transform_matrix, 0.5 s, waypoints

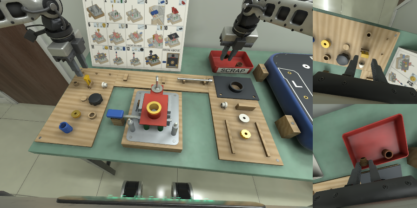R 622 -283 66, 14 -2 -99, -10 -99 1, 22. L 501 289 89, 0 0 -100, 100 -7 0, 36. Base. Head 2 55. Camera 112 2 432, 57 2 -82, 3 -100 0
right matrix: 0.984 -0.105 0.143 0.622 -0.103 -0.994 -0.020 -0.283 0.144 0.005 -0.990 0.066; gripper: 0.022
left matrix: 0.070 0.998 -0.004 0.501 0.998 -0.070 -0.001 0.289 -0.002 -0.004 -1.000 0.089; gripper: 0.036
base: 0.000 0.000 0.000
head: 0.028 0.960

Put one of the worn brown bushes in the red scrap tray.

right matrix: 0.973 -0.168 0.157 0.633 -0.166 -0.986 -0.024 -0.290 0.159 -0.003 -0.987 0.061; gripper: 0.000
left matrix: 0.071 0.997 -0.004 0.501 0.997 -0.071 -0.002 0.289 -0.003 -0.004 -1.000 0.089
base: -0.001 0.000 0.000
head: 0.030 0.958
